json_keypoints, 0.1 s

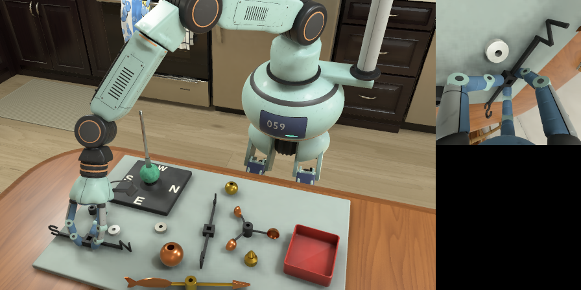R 610 -334 28, 49 5 -87, 87 10 49, 23, tips 0 -17 133, 19 9 151, -18 7 150. Base. Camera 1069 143 720, -76 -27 -59, -33 94 -1
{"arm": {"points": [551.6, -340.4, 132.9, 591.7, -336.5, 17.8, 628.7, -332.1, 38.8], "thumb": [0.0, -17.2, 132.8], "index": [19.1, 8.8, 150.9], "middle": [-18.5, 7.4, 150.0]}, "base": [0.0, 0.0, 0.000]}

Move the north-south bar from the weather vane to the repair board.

{"arm": {"points": [551.3, -340.3, 131.2, 587.3, -336.9, 13.9, 632.1, -331.6, 39.1], "thumb": [0.0, -17.0, 132.7], "index": [25.1, 11.8, 149.9], "middle": [-24.5, 10.4, 149.0]}, "base": [0.0, -0.1, 0.000]}
